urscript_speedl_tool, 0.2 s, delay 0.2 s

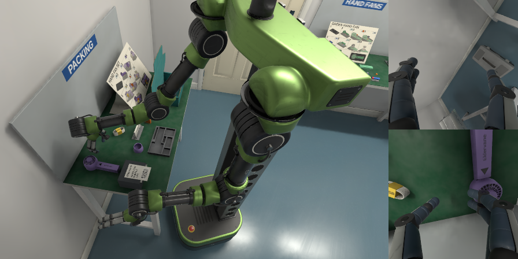R -425 998 669, -4 100 -1, -30 -2 -95, 53, tips 0 -36 146, 12 35 147, -12 35 147. L -242 989 271, -69 71 -14, 68 71 21, 126, tips 0 75 145, 12 -74 147, -12 -74 147. Base. Camera 1083, 6 78 63, 100 -8 0

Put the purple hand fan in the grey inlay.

speedl(in_tool([0.063, 0.135, 0.028, 0.09, 0.14, -0.22]), a=5) # right
rq_move(146) # right
set_thumb([0.000, 0.000, 0.000]) # right
set_index([0.000, 0.000, 0.000]) # right
set_middle([0.000, 0.000, 0.000]) # right
speedl(in_tool([0.000, 0.000, 0.000, 0.00, 0.00, 0.00]), a=5) # left
rq_move(0) # left
set_thumb([0.000, 0.000, 0.000]) # left
set_index([0.000, 0.000, 0.000]) # left
set_middle([0.000, 0.000, 0.000]) # left
set_base([0.000, 0.000, 0.00])
